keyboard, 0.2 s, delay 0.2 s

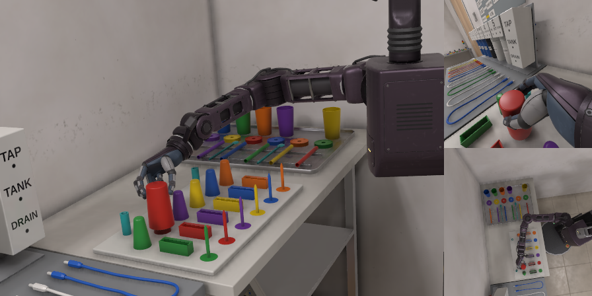R -185 449 1197, 2 62 -78, -100 0 -3, 43, tips 13 10 105, 19 65 105, 6 66 105, -8 36 47, -18 35 42. Base. Camera 555, -3 29 96, 100 9 0

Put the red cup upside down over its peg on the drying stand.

> f1 x15
